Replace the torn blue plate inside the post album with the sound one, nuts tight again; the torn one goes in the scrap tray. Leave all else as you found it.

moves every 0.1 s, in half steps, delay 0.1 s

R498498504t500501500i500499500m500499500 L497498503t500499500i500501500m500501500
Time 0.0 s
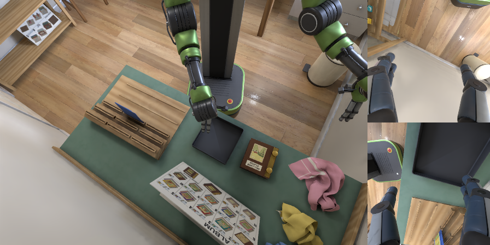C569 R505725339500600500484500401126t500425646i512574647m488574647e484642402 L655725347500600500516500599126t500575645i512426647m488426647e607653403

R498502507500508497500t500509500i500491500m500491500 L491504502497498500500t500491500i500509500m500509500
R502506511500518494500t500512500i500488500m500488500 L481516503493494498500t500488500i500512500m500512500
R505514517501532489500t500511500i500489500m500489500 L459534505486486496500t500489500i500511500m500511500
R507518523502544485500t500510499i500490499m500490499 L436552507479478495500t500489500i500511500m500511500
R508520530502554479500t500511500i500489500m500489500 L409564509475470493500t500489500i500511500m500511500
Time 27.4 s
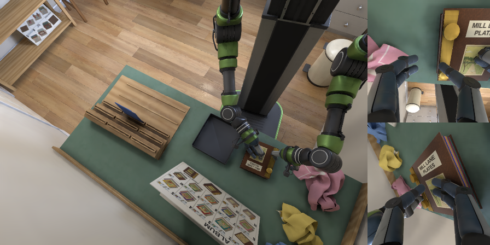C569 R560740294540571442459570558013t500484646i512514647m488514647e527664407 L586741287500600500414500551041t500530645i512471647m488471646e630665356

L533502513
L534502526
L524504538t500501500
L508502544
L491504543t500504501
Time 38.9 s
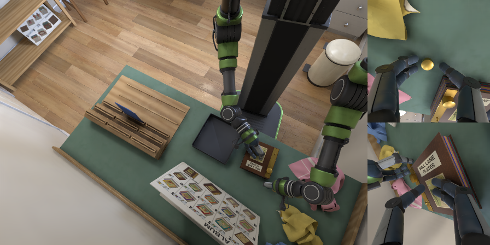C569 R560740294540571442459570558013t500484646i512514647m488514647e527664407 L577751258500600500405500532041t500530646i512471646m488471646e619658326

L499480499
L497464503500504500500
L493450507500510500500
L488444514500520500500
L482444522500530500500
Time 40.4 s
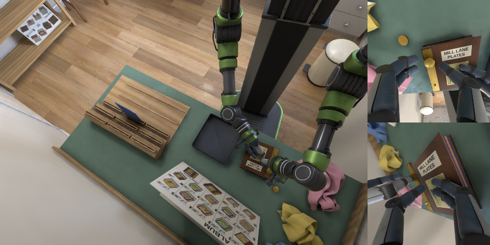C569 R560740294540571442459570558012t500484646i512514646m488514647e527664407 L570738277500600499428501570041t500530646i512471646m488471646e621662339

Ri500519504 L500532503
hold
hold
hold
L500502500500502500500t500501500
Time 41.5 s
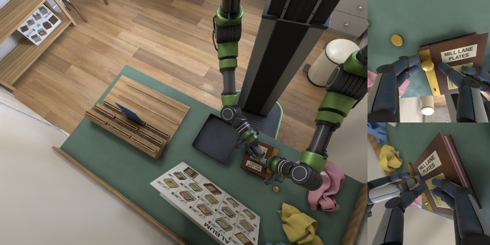C569 R560740294540571442459570558013t500485645i512514647m488514647e527664407 L570742277500600500429500570035t500526645i512475646m488475646e621662338

Lt500495500i500504500m500505500
Rt500498501m500522503 Lt500495500i500505500
Lt500495500i500504500m500505500
Lt500495500i500505500m500504500
Rt500501500 Lt500495500i500501500m500505500
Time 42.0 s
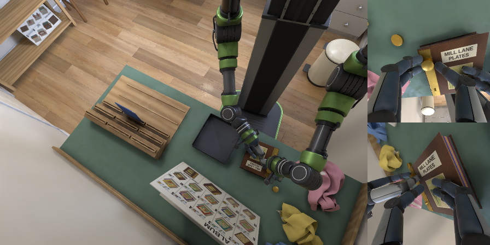C569 R560740294540571442459570558015t500482646i512514647m488514647e527664407 L570742277500600500429500570022t500519645i512480647m488481646e621662338

Lt500499500i500499500m500505500
Lt500495498i500504499m500503499
Rt500501500 Lt500487494i500511496m500509496
Lt500479490i500518494m500516493
Lt500478489i500519493m500517493
L499498499500498500500i500520493
L499498496500486500500i500520492m500515494
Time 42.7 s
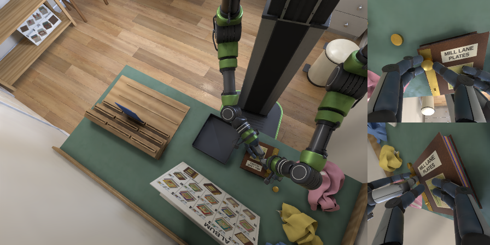C569 R560740294540571442459570558013t500484646i512514647m488514647e527664407 L571742278500600500429500570016t500515644i512481647m488485646e621662339

L499498496500470500500t500480491
L499498496501460501500
L499498496501454501500
Ri500518503 L499498496500452500500
L499498496500450500500t500482492i500514494m500514494
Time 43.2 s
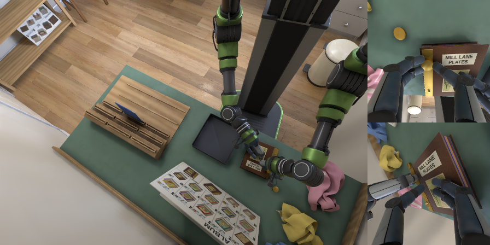C569 R560740294540571442459570558013t500484646i512514647m488514647e527664407 L570742277500600500413500549014t500515644i512484646m488484646e623663343

Rm500521503 L499498496500450500500t500480490i500515494m500516493
L500498497499452501500
L500498497499452501500t500480491
L499498499500450500500m500518493
L499498499500450500500
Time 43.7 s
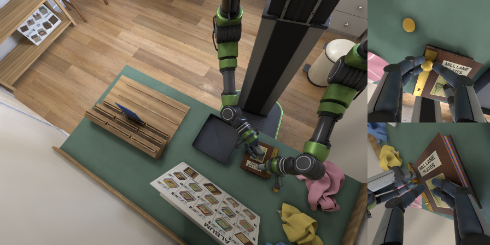C569 R560740294540571442459570558013t500484646i512514647m488514647e527664407 L570742277500600500401500513015t500515644i512486645m488481647e625664348

L500500500500452500500i500513495m500521491
L500500503501466501500
Li500509496m500524489
L500500506501492501500i500507497m500526489
hold
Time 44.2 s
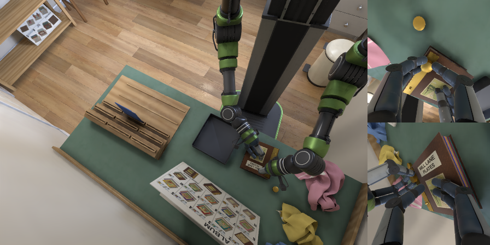C569 R560740293540571442459570558013t500484646i512514647m488514647e527664407 L570741276500600499400500495013t500514644i512489644m488479648e627664351

L500502508
hold
L500500500500500500500
Li500505498m500527488
hold
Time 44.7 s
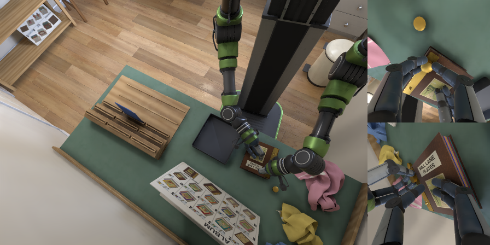C569 R560740293540571442459570558013t500484646i512514647m488514647e527664407 L570741275500600499400500495012t500514644i512491644m488479648e627665351

Li500504499m500528487
hold
L500500500500500500500
hold
Li500502500
Ri500518502
Lt500485494m500523491
L501500504t500494498i500501499m500509497
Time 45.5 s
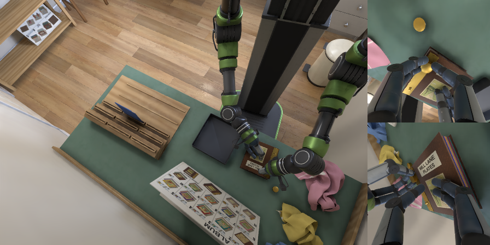C569 R560740294540571442459570558013t500484646i512514646m488514647e527664407 L570741275501600498400501495011t500514644i512491644m488479647e627664351

L501500510504498502500t500501500i500500499m500499500
Lt500502500i500498500m500498500
Lt500503500i500497500m500497500
Ri500519504 Lt500503500i500496500m500496500
Lt500513500i500483501m500490499
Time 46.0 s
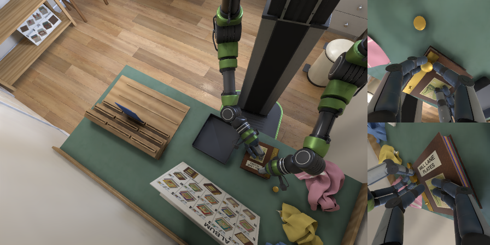C569 R560740294540571442459570558013t500484646i512514646m488514647e527664407 L570741276500600500400500495019t500518644i512487644m488476648e627665351

L500502506i500481501m500494499
Lt500510501i500480502
Li500492501
Li500500501m500501500
L499502499500504500500
